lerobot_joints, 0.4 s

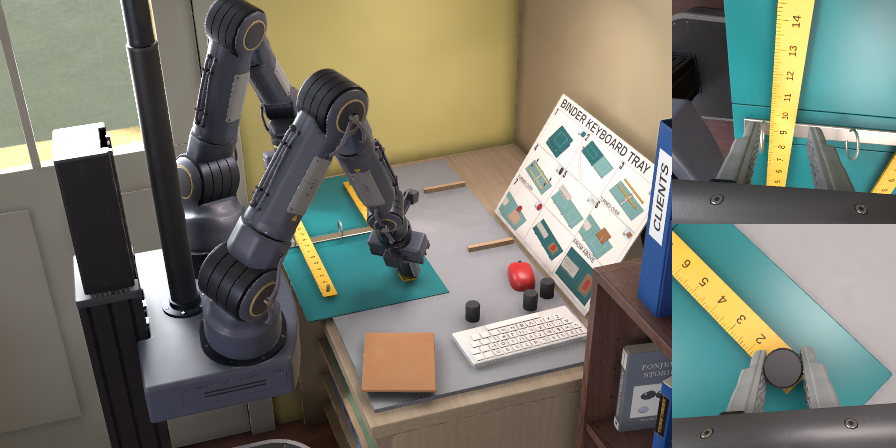R joints -34 42 -13 119 44 4 108, 430 12 38, 30 36 -89, 77 -64 0, 27. L joints -59 32 -101 136 35 51 26, 256 270 92, 0 -24 -97, 100 1 0, 39. Torso joints 478. Base. Camera -74 -1531 1111, 19 84 -51, 96 -26 -6
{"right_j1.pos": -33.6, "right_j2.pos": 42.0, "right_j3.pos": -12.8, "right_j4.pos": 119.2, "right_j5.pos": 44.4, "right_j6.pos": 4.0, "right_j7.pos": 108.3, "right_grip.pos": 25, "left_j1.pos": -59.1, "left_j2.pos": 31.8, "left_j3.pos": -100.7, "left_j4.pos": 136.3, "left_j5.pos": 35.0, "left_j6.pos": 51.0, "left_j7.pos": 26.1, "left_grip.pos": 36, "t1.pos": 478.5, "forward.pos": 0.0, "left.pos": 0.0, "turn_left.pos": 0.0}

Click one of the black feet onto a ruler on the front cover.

{"right_j1.pos": -34.6, "right_j2.pos": 42.2, "right_j3.pos": -13.9, "right_j4.pos": 119.1, "right_j5.pos": 44.5, "right_j6.pos": 4.7, "right_j7.pos": 108.6, "right_grip.pos": 41, "left_j1.pos": -59.0, "left_j2.pos": 31.8, "left_j3.pos": -100.5, "left_j4.pos": 136.3, "left_j5.pos": 35.0, "left_j6.pos": 51.0, "left_j7.pos": 26.1, "left_grip.pos": 36, "t1.pos": 478.5, "forward.pos": 0.0, "left.pos": 0.0, "turn_left.pos": 0.0}
